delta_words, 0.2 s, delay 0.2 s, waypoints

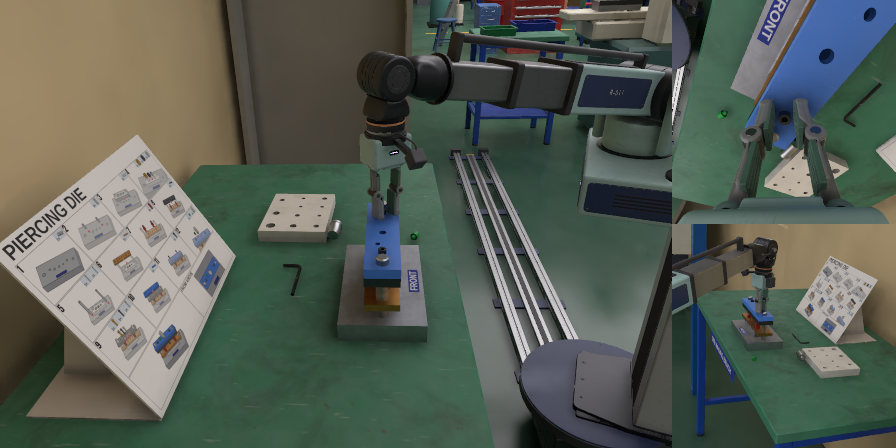R 70 410 840, 0 100 0, -88 0 -47, 19. Base. Camera 556, -2 46 89, 100 4 0

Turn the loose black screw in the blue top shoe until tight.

R right 0 tipaway 0 close 19 B500500500
